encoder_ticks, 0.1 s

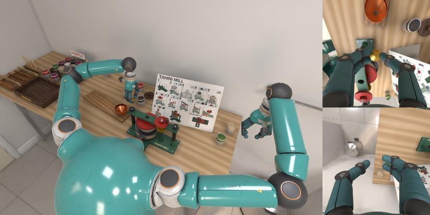R joints 103 98 -65 93 109 -112 -76, 399 -450 313, 0 0 -100, -15 99 -1, 27, tips 0 -23 146, 12 21 146, -12 22 147. L joints 98 66 -62 107 -77 100 59, 443 190 208, 1 0 -100, 100 -8 1, 16, tips 0 16 145, 12 -17 147, -12 -17 146. Torso joints 469. Base. Camera -187 -289 926, 64 30 -71, 45 -89 3
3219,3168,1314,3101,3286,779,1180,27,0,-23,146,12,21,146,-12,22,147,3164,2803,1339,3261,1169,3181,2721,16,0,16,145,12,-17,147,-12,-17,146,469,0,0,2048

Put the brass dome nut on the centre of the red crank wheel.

3219,3169,1314,3102,3286,779,1180,27,0,-23,146,12,21,146,-12,22,147,3212,2723,1335,3259,1195,3190,2893,1,0,8,142,12,-10,145,-12,-10,144,469,0,0,2048
